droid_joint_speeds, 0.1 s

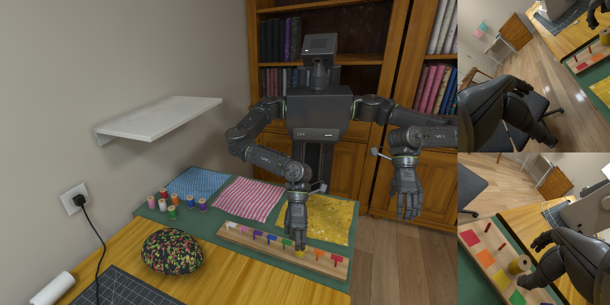R joints 82 22 -88 81 50 -69 64, 637 -45 83, 0 0 -100, 100 4 0, 54, tips 13 6 104, 19 72 105, 5 73 105, -9 34 55, -18 33 50. L joints 75 60 -68 119 57 -81 57, 523 225 158, 0 0 -100, -100 0 0, 81, tips 13 10 103, 18 -89 104, 3 -90 105, -11 -90 102, -24 -88 86. Torso joints 596. Base. Camera 1212 -49 673, -85 -29 -45, -28 96 -9

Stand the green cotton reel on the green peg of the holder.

[0.18, 0.47, -0.13, 0.38, 0.20, 0.08, -0.05, 0.33, 0.000, 0.000, 0.000, 0.000, 0.000, 0.000, 0.000, 0.000, 0.000, 0.000, 0.000, 0.000, 0.000, 0.000, 0.000, 0.04, -0.01, 0.02, -0.01, 0.04, -0.04, -0.01, 0.00, 0.000, 0.000, 0.000, 0.000, 0.000, 0.000, 0.000, 0.000, 0.000, 0.000, 0.000, 0.000, 0.000, 0.000, 0.000, -0.020, 0.000, 0.000, 0.00]
